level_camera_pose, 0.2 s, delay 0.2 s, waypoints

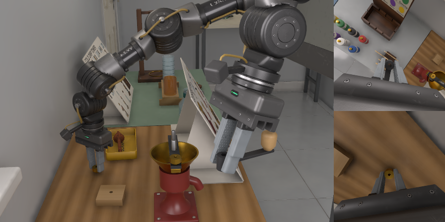R -228 593 1032, 0 100 0, -80 0 60, 24. L 80 302 532, -32 94 -15, -42 0 91, 23. Base. Camera 618, -1 38 93, 100 3 0
R443648508500600500420500560024 L520575383468594485458500591023 B500500500

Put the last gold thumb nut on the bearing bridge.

R448631503500600500406500535000 L520575383468594485458500591000
